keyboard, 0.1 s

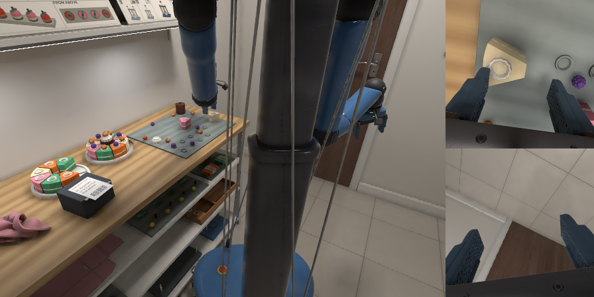R 629 508 1007, 28 93 23, -96 29 -2, 94. L -69 519 1293, -1 100 0, -50 0 -86, 71. Base. Camera 603, 0 51 86, 100 0 0

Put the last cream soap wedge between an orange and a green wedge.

L> d6 f1 w4 q1
